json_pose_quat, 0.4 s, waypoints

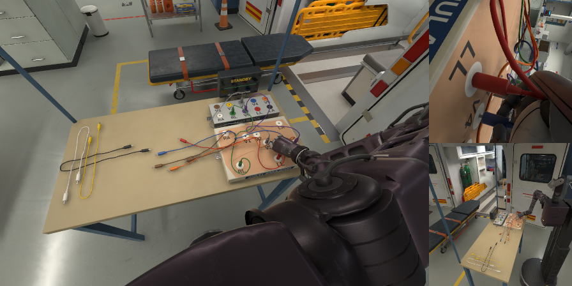R 328 -445 906, 59 -57 -58, 71 71 3, 2, tips 12 29 90, 16 48 92, 5 38 52, -8 36 47, -18 35 43. Base. Head -28 57. Camera 110 -35 1494, 48 -25 -84, -47 -88 0
{"arm": {"position": [0.328, -0.445, 0.906], "rotation": [0.430, 0.345, 0.818, -0.164], "gripper": 0.002, "thumb": [0.012, 0.029, 0.090], "index": [0.016, 0.048, 0.092], "middle": [0.005, 0.038, 0.052], "ring": [-0.008, 0.036, 0.047], "little": [-0.018, 0.035, 0.043]}, "base": [0.000, 0.000, 0.000], "head": [-0.489, 0.996]}

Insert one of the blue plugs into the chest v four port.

{"arm": {"position": [0.326, -0.446, 0.894], "rotation": [0.428, 0.345, 0.819, -0.165], "gripper": 0.000, "thumb": [0.018, 0.049, 0.077], "index": [0.019, 0.030, 0.079], "middle": [0.005, 0.037, 0.052], "ring": [-0.008, 0.035, 0.048]}, "head": [-0.487, 0.996]}
